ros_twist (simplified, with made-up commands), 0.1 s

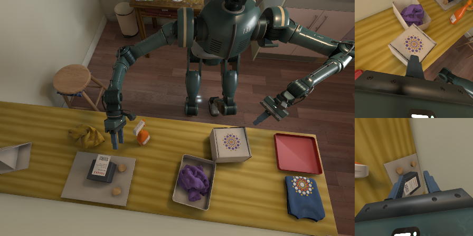R 576 -518 218, 73 0 -68, 67 -12 73, 49. L 488 108 230, 37 -59 -72, -84 -54 0, 0. Base. Camera 817 -256 979, -43 0 -90, 1 100 0

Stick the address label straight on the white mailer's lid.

right_twist: {linear: {x: -0.053, y: -0.194, z: -0.130}, angular: {x: -0.16, y: -0.41, z: -0.11}}
right_gripper: {position: 0.049}
left_twist: {linear: {x: 0.020, y: 0.008, z: 0.016}, angular: {x: 0.10, y: 0.06, z: -0.06}}
left_gripper: {position: 0.004}
cmd_vel: {linear: {x: 0.000, y: 0.000}, angular: {z: 0.00}}
